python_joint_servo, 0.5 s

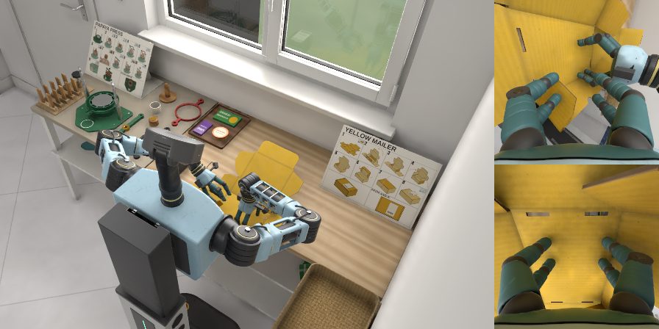R joints 67 25 -94 98 -113 79 76, 410 -46 17, 0 0 -100, -100 2 0, 70, tips 19 -43 131, 19 43 131, -19 43 131, -19 -42 131. L joints 59 60 -88 109 -62 39 -71, 398 77 81, -2 -79 -62, -1 -62 79, 49, tips 18 33 131, 19 -33 131, -19 -32 131, -19 33 131. Torso joints 679. Base. Camera -531 -607 1492, 59 36 -72, 55 -84 3
right.servo_j([1.166, 0.441, -1.639, 1.703, -1.973, 1.386, 1.329])
right.gripper.move(0.070)
right.move_thumb(0.019, -0.043, 0.131)
right.move_index(0.019, 0.043, 0.131)
right.move_middle(-0.019, 0.043, 0.131)
right.move_ring(-0.019, -0.042, 0.131)
left.servo_j([1.024, 1.055, -1.541, 1.907, -1.089, 0.677, -1.233])
left.gripper.move(0.049)
left.move_thumb(0.018, 0.033, 0.131)
left.move_index(0.019, -0.033, 0.131)
left.move_middle(-0.019, -0.032, 0.131)
left.move_ring(-0.019, 0.033, 0.131)
torso.move(0.679)
base.move(0.000, 0.000, 0.000)

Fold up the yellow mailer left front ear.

right.servo_j([1.158, 0.435, -1.648, 1.692, -1.983, 1.379, 1.331])
right.move_index(0.019, 0.042, 0.132)
right.move_middle(-0.019, 0.044, 0.131)
right.move_ring(-0.019, -0.045, 0.132)
left.servo_j([1.027, 1.021, -1.565, 1.925, -1.143, 0.634, -1.170])
left.gripper.move(0.050)
left.move_middle(-0.019, -0.031, 0.131)
